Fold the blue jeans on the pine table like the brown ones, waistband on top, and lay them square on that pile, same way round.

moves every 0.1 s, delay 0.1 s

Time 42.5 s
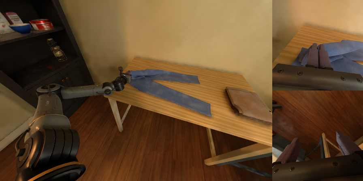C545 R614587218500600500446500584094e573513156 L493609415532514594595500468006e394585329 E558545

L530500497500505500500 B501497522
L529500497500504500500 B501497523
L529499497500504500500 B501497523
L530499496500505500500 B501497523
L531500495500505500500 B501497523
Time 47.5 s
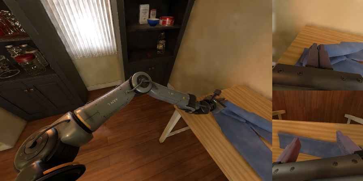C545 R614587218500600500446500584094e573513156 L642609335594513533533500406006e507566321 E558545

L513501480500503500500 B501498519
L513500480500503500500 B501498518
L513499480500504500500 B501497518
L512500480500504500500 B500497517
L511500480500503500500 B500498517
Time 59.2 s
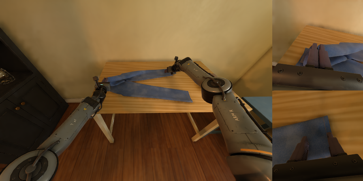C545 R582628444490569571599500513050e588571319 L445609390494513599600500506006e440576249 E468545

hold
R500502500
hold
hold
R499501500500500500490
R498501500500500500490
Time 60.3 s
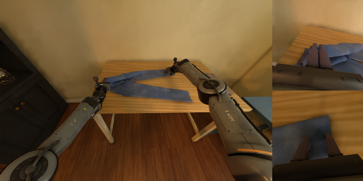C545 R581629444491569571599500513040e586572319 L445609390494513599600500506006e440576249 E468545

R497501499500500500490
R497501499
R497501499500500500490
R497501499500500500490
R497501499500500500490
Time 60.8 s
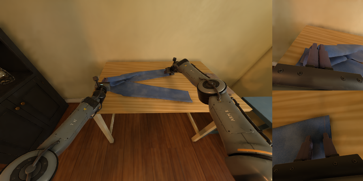C545 R580629444491569572599500513030e587571319 L445609390494513599600500506006e440576249 E468545

R496501499500500500490
R498501500500500500490
R499501500499500500490
R500502499499500500494
R500501499500500500494
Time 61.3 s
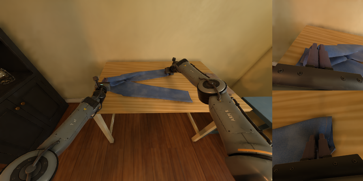C545 R578629444491570571599500513009e586571319 L445609390494513599600500506006e440576249 E468545

hold
hold
hold
hold
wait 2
R502495496500501500500
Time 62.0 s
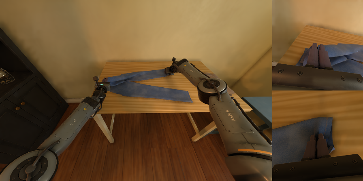C545 R578629444491569572599500513008e587571319 L445609390494513599600500506006e440576249 E468545

R503489492500502500500
R504484487500503500500
R505481482500503500500
R505480479500504500500
R506483477499505500500
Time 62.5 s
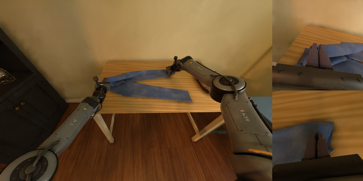C545 R580622437494569572600500508008e603562314 L445609390494513599600500506006e440576249 E468545

R506485476499505500500
R506486476500505500500
R505487475500505500500
R505489474500505500500e522495486
R506492473500505500500
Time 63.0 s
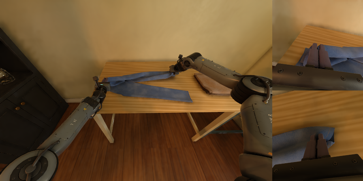C545 R583614424501569572600500499008e617559306 L445609390494513599600500506006e440576249 E468545

R506496472499506500500
R505500472499506500500
R504502472500506500500
R504505472500506500500
R503508472499506500500
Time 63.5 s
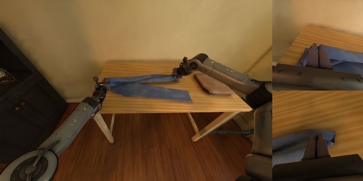C545 R586613408509569572599500488008e627562299 L445609390494513599600500506006e440576249 E468545

R503511473499506500500
R502512475500505500500
R502515475500505500500
R502517476500505500500
R502518477499505500500
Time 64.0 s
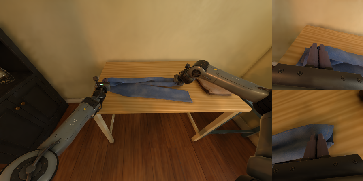C545 R588620394516569571597500478008e632566295 L445609390494514599600500506006e440576249 E468545

R502518479499504500500
R501516485500503500500
R501512490500502500500
R501506495
hold
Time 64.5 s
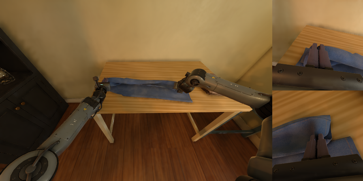C545 R588627385520569569596500472008e634568294 L445609390494513599600500506006e440576249 E468545

hold
hold
hold
hold
hold
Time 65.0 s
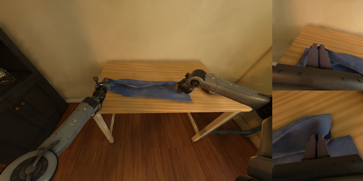C545 R588628385520569569596500472008e634568294 L445609390494513599600500506006e440576249 E468545

hold
R500500500500501500512
hold
hold
hold
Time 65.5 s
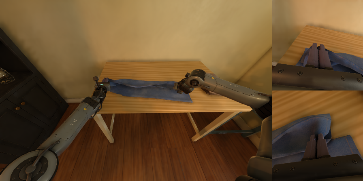C545 R588628385521569569596500471017e634568294 L445609390494513599600500506006e440576249 E468545

R500500500500500500520
hold
R499497500500500500511
R500492499
R500487498499500500504
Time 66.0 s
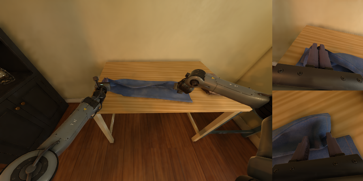C545 R588627385521569569596500471045e634568294 L445609390494513599600500506006e440576249 E468545

R501485498498503503500
R502483500498506506500
R503485502496509508500
R504488504495511510503
R505489505495512511500e492488506
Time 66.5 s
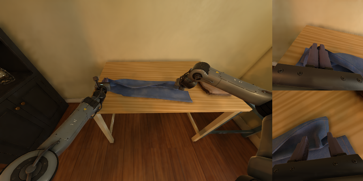C545 R589619385520575563592508461052e632565296 L445610390494513599600500506006e440576249 E468545

R505490504494512511500
R504493504494512511500
R503498504494512511500
R503500504495512511500
R503501504495512511500
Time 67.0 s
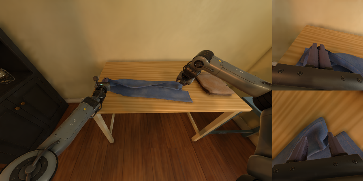C545 R592615387516585550577521440052e628560299 L445609390494513599600500506006e440576249 E468545

R504502504494512511500
R503502505494512510500
R503501505495512510500
R503501504495512511503
R503501504495512511500
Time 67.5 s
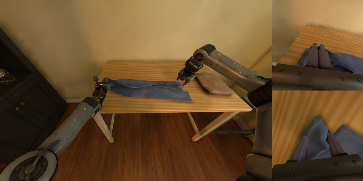C545 R593616390508592538556527422052e623558302 L445609390494513599600500506006e440576249 E468545

R503501504495512511500
R502501505495511511500e492494505
R502501505494511511500e490492505
R502500505495512511500e490494506
R503501505495512511500e491497505
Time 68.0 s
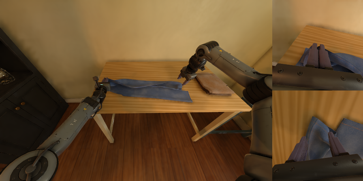C545 R595616392495596527531528409055e618555305 L445609390494513599600500506006e440576249 E468545

R503502504494512511500
R502501505494512511500
R501500505495512511500
R502500505495512511500
R503501505495512511500e481498510
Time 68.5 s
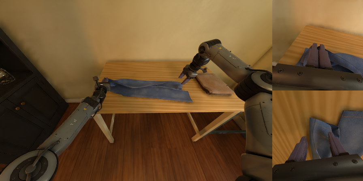C545 R596617395480596520503521402055e611555309 L445609390494513599600500506006e440576249 E468545

R502501505495512511500e479498510
R502500506495512511500e475500511
R502500506495512511500e474504512
R502499505496509508500e480505509
R501499503497506506500e489505506
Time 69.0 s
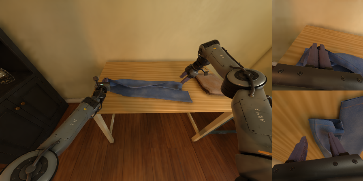C545 R597617398465592517478509403055e599556314 L445609390494513599600500506006e440576249 E468545

hold
hold
hold
hold
R500505501500500501500
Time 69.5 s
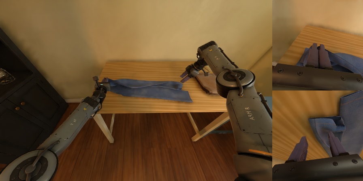C545 R597617398462591516474506404055e597557315 L445609390494513599600500506006e440576249 E468545

R499510502499499503494
R499515503498499504500
R498518504498499505492
R498520503499499504500
R499520501500499502500
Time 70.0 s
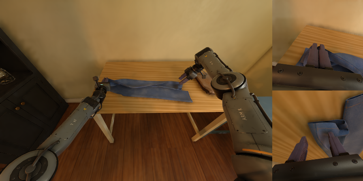C545 R597625400456589513476502403047e597563316 L445609390494513599600500506006e440576249 E468545

R499516501500500501500
R499511501
R499505500
hold
hold
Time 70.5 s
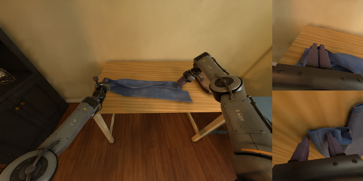C545 R596630400455588513476501403047e597565316 L445609390494513599600500506006e440576249 E468545

hold
R500501500500500500493
hold
hold
hold
hold
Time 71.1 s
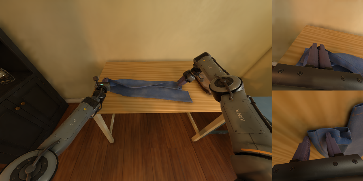C545 R596630400455588512476501403040e597565316 L445609390494513599600500506006e440576249 E468545

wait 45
R500501500500500500490
R500501500500500500490
R500501500500500500490
hold
R500501501501500500503
R500501501501500500495
R500501500
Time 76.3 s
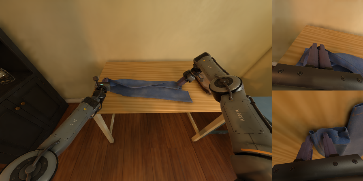C545 R596630400454588513476502403030e598565316 L445609390494513599600500506006e440576249 E468545

hold
hold
hold
hold
R500501500500500499493
